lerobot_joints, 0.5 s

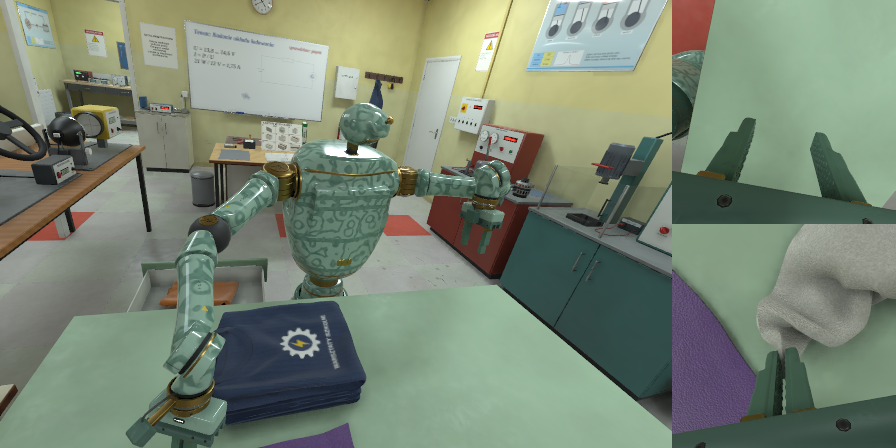R joints 85 47 -87 45 -123 76 14, 636 -518 852, 24 -16 -96, -55 -84 0, 5. L joints 104 61 -72 120 -130 134 101, 426 276 1081, 9 0 -100, 100 0 9, 54. Torso joints 290. Base. Camera 973 -462 1459, -82 41 -41, 39 91 13
{"right_j1.pos": 85.1, "right_j2.pos": 46.8, "right_j3.pos": -86.9, "right_j4.pos": 45.4, "right_j5.pos": -122.7, "right_j6.pos": 75.6, "right_j7.pos": 13.8, "right_grip.pos": 5, "left_j1.pos": 104.1, "left_j2.pos": 60.9, "left_j3.pos": -72.0, "left_j4.pos": 119.6, "left_j5.pos": -130.4, "left_j6.pos": 133.7, "left_j7.pos": 100.6, "left_grip.pos": 49, "t1.pos": 290.1, "forward.pos": 0.0, "left.pos": 0.0, "turn_left.pos": 0.0}

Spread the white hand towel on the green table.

{"right_j1.pos": 93.7, "right_j2.pos": 58.4, "right_j3.pos": -88.4, "right_j4.pos": 61.3, "right_j5.pos": -126.5, "right_j6.pos": 84.0, "right_j7.pos": 14.5, "right_grip.pos": 6, "left_j1.pos": 104.1, "left_j2.pos": 60.9, "left_j3.pos": -72.0, "left_j4.pos": 119.6, "left_j5.pos": -130.5, "left_j6.pos": 133.7, "left_j7.pos": 100.7, "left_grip.pos": 49, "t1.pos": 290.1, "forward.pos": 0.2, "left.pos": 0.0, "turn_left.pos": 0.0}
